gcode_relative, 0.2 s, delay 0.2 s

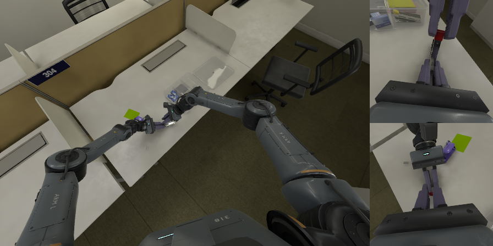R 542 36 847, -3 71 -71, 100 5 0, 14. L 541 65 770, 4 -83 -56, -100 -5 0, 13. Camera 214 -14 1582, 35 -9 -93, -25 -97 0

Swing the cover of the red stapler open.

T1 G91 G1 X-0.2 Y10.9 Z0.4 A0.0 B0.0 C0.0 S11.4
T2 G91 G1 X0.0 Y0.0 Z0.0 A0.0 B0.0 C0.0 S0.0
